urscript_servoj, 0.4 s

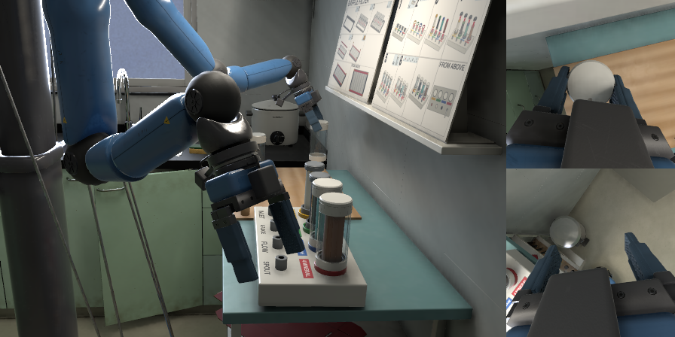R joints 42 -5 127 -1 -94 1, 377 -485 202, 34 -32 -88, -68 -73 0, 94. L joints 35 37 62 24 -83 -58, 648 502 183, 46 -18 -87, -39 -92 -2, 60. Torso joints 824. Base. Camera 310 -1028 486, 7 96 -28, 100 -7 2
servoj([0.7338, -0.0846, 2.2080, -0.0093, -1.6330, 0.0102]) # right
rq_move(0) # right
servoj([0.6110, 0.6511, 1.0870, 0.4262, -1.4468, -1.0087]) # left
rq_move(93) # left
set_torso([0.824])
set_base([0.000, 0.000, 0.0000])

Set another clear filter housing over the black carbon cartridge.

servoj([0.5053, 0.5161, 1.4790, 0.4040, -1.6579, -0.8359]) # left
rq_move(109) # left
